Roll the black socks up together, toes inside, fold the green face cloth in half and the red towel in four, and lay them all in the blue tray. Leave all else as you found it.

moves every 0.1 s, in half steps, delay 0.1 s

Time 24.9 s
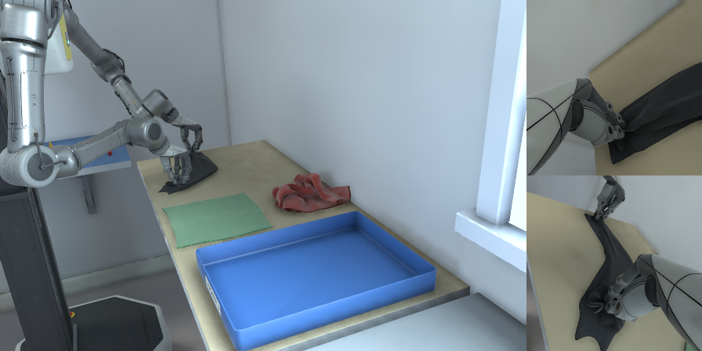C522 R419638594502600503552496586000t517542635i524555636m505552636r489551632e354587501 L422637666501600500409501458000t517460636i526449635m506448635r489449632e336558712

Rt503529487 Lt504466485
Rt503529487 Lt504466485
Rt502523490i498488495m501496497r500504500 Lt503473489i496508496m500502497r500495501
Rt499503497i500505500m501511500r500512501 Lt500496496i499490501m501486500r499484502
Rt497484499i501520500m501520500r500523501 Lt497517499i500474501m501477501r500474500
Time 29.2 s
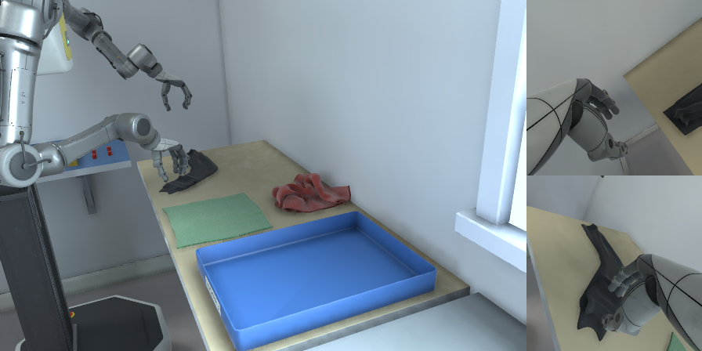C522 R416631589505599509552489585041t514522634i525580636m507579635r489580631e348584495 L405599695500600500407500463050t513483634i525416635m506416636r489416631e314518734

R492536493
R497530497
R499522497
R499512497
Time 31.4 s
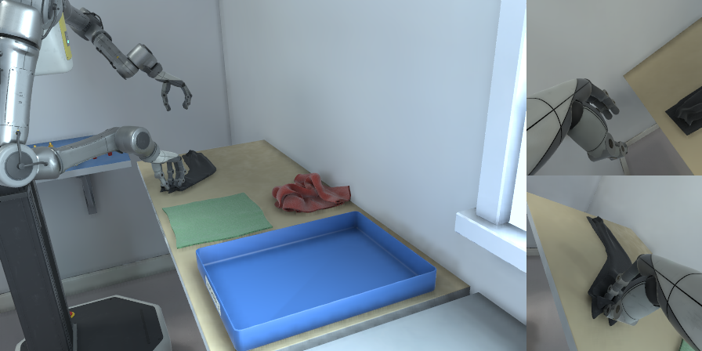C522 R415639588506599509552489585004t516538635i525557636m507560636r489561632e346583494 L405599695500600500407500463050t513483634i525416635m506416636r489416631e314518734

Rt501506500m500494500r500494500
Rt501505499r500494500
Rt502517495i498491497m499494497r500495500
R497504497t503528489i496485494m499491495
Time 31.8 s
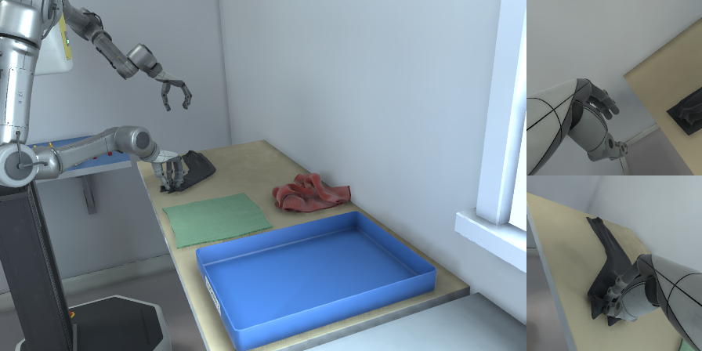C522 R415639588506599509552489585001t516538636i525554636m507557637r489554632e346583494 L405599695500600500407500463050t513483634i525416635m506416636r489416631e314518734

R499502497t504534485i495481491m499489494
R500496500494500504500t504533485
R504488506491500507500t504533485
R509476515485500511500t504532486
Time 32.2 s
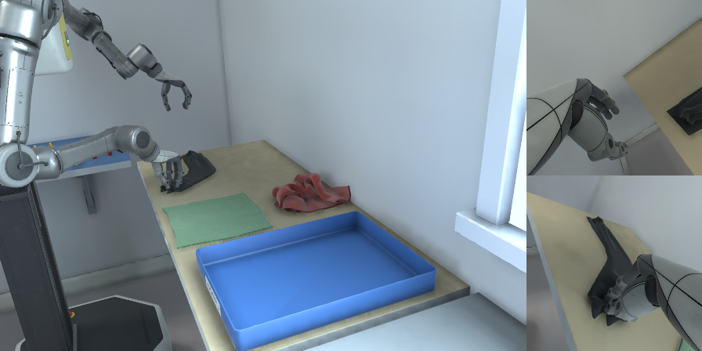C522 R415639588505600508552491585000t517541635i524554636m508556636r489552632e346584495 L405599695500600500407500463050t513483634i525416635m506416636r489416631e314518734

R512470518477500514500t504532486
R516466524474500517500t504532486
R519470527471500518500t504532486
R520476530471500518500t504532486
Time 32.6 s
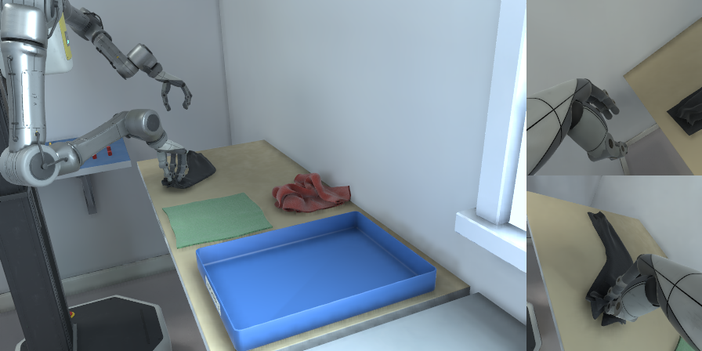C522 R417633592495600493552509585000t517541635i524554636m508556636r489551632e356588504 L405599695500600500407500463050t513483634i525416635m506416636r489416631e314518734

R519482532471500518500t504532486e590512571 L499498497
R521490534471500518500t504532486e604502564
R522498535471500518500t504532486e608494563
R524506536471500518500t504532486e605486566
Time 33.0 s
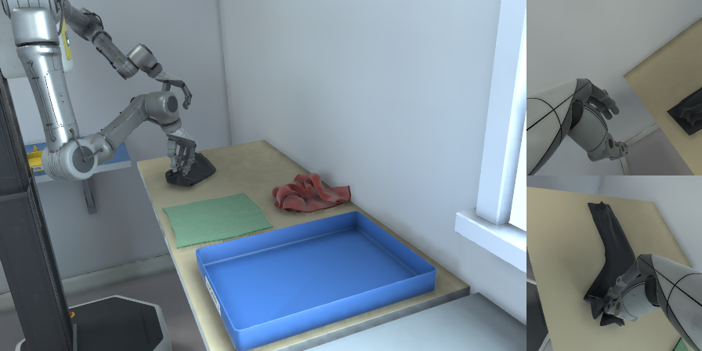C522 R421630598482594472550533580000t517541635i524554636m508556636r489551632e375590518 L405599695500600500407500463050t513483634i525416635m506416636r489416631e314518734

R524514536471500518500t504532486e598480566
R522518537474500517500t504532486e588476564
R521518532479500513500t504531486e576474557
R516514524485500509500t504531486e555478540
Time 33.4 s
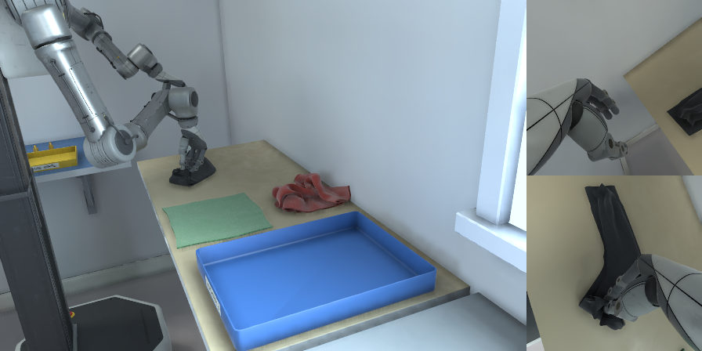C522 R425633606470582452544557570000t517541635i524554636m508556636r489551632e396587532 L405599695500600500407500463050t513483634i525416635m506416636r489416631e314518734

R510510513491500505500t504531486e535484525
Rt504532486
Rt504531486
Rt504531486
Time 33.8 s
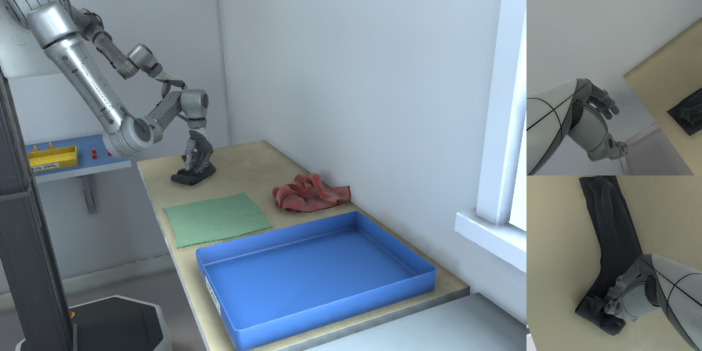C522 R428635609466576445541564565000t517541635i524554636m508556636r489551632e404583538 L405599695500600500407500463050t513483634i525416635m506416636r489416631e314518734

Rt504531486
Rt504531486
Rt504531486
Rt503527489i497485494m498493496r500503500
Rt500509495i500501499m499504498r499512501e513494499
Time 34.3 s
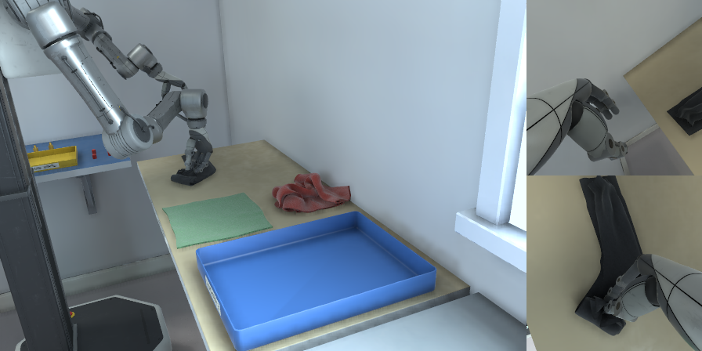C522 R428635609466577446541564565000t517541635i524555636m508556636r489551632e404583538 L405599695500600500407500463050t513483634i525416635m506416636r489416631e314518734

Rt498491499i501515500m499513499r500517500
Rt498486499i501520499m500514499r500518500
Rt497482500i500519498m500515500r500512499
Rt498491500i500510499m500508500r500507500
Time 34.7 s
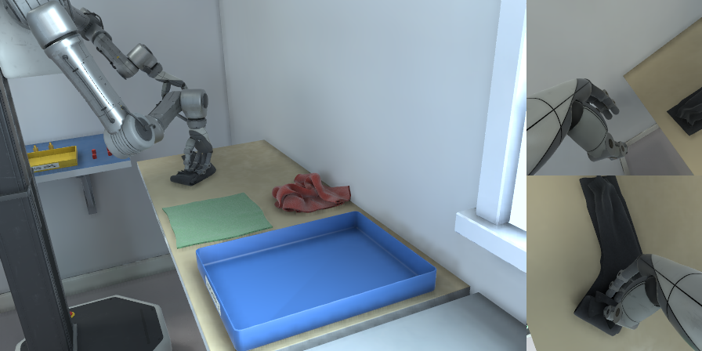C522 R428635609466577446541564565021t515532634i525570635m506569635r489570632e405583537 L405599695500600500407500463050t513483634i525416635m506416636r489416631e314518734

Rt500498500i500502500r500503500
hold
Re511496500
hold
Re519492497
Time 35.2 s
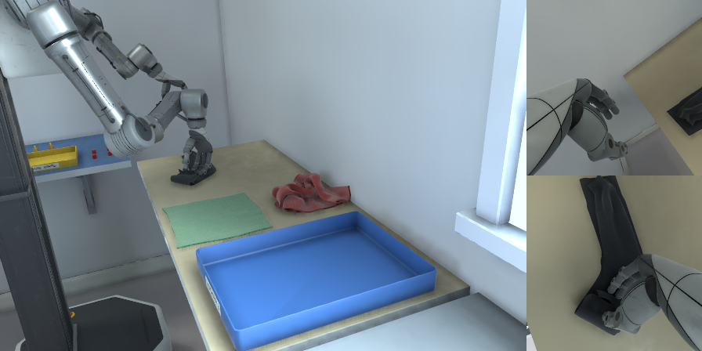C522 R428635609466577446541564565032t515527634i525575635m506574635r489575632e406582537 L405599695500600500407500463050t513483634i525416635m506416636r489416631e314518734

R498496499502500501500e522490494
R502488501506500496500e515492489
R504480506512500492500
R504474506520500489500
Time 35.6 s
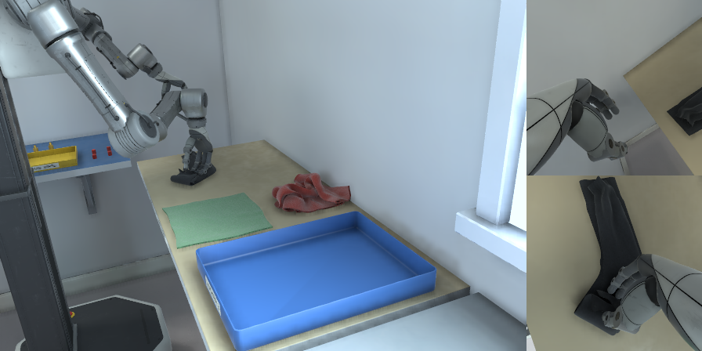C522 R428634609467578447541562566032t515527634i525575635m506574635r489575632e409581535 L405599695500600500407500463050t513483634i525416635m506416636r489416631e314518734

R503468503526500485500
R499468497528500483500
R493472486529500482500
R489476480532500481500
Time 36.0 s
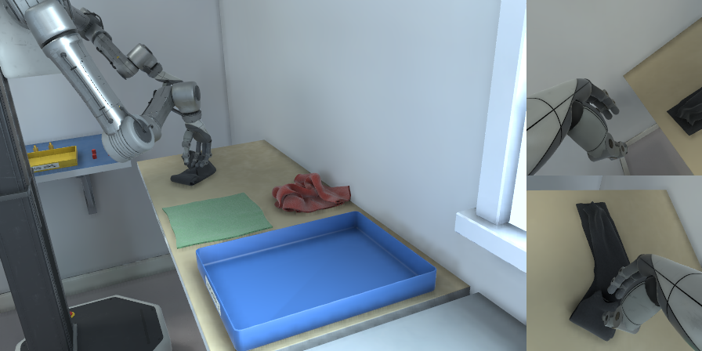C522 R429628611476589462547545576032t515527634i525575635m506575635r489575632e406582527 L405599695500600500407500463050t513483634i525416635m506416636r489416631e314518734

R486480477532500481500
R486486477529500482500
R487492479529500482500
R490498483532500481500
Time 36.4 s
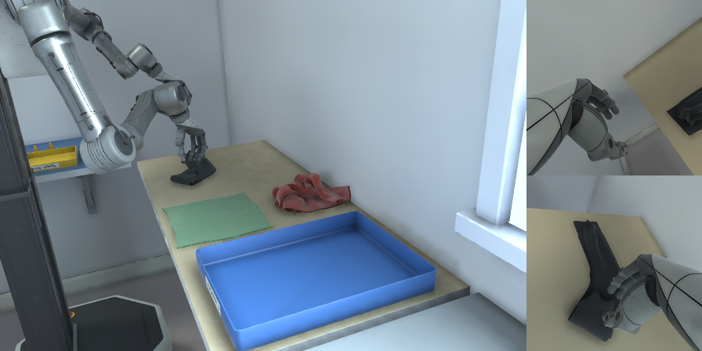C522 R427624608490598483552520583032t515527634i525575635m506575635r489575632e397584512 L405599694500600500407500463050t513483634i525416635m506416636r489416631e314518734

R491504485532500481500
R493506486529500482500
R492506488526500483500
R494506489523500486500
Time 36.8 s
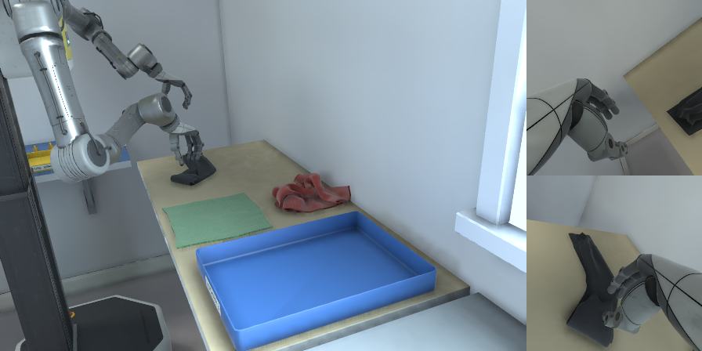C522 R426624607503600505553494585032t515527634i525575635m506575635r489575632e385584499 L405599695500600500407500463050t513483634i525416635m506416636r489416631e314518734

R495506491517500490500
R496504494509500495500
hold
hold
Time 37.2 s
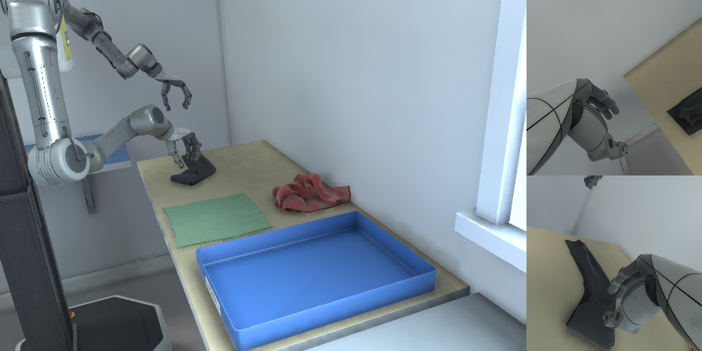C522 R426625606511598518551479583032t515527634i525575635m506575635r489575632e376584494 L405599695500600500407500463050t513483634i525416635m506416636r489416631e314518734

hold
hold
R496502490
R490508483
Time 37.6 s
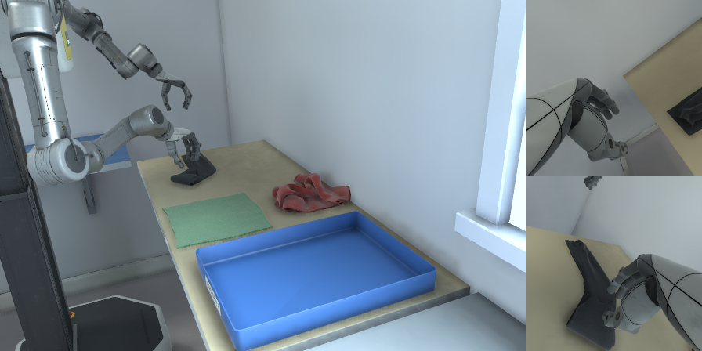C522 R425625606511598518551479583032t515527634i525575635m506575635r489575632e376584494 L405599695500600500407500463050t513483634i525416635m506416636r489416631e314518734

R486518477501498498500
R483526474
R486536477
R490542483
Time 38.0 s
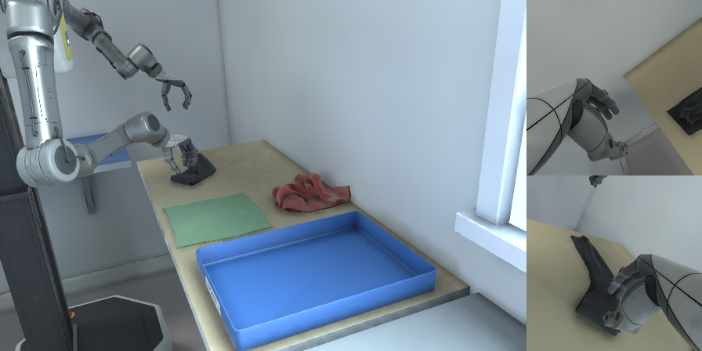C522 R423630601511598518551479584032t515527634i525575635m506575635r489575632e372583491 L405599695500600500407500463050t513483634i525416635m506416636r489416631e314518734

R496540490
R498532495
R499520497
R499510497
